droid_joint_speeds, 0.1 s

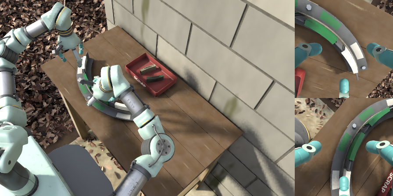R joints 89 -10 -63 86 -126 109 -132, 392 233 164, -8 46 -89, 98 21 2, 79, tips 0 -48 147, 41 24 147, -41 24 147. L joints 113 72 -89 92 -136 144 110, 425 480 164, 1 -5 -100, -82 58 -3, 80, tips 0 48 147, 41 -24 147, -41 -24 146. Torso joints 264. Base. Camera 143 -353 1037, 38 42 -82, 77 -64 2

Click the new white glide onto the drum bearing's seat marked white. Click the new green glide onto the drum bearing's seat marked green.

done
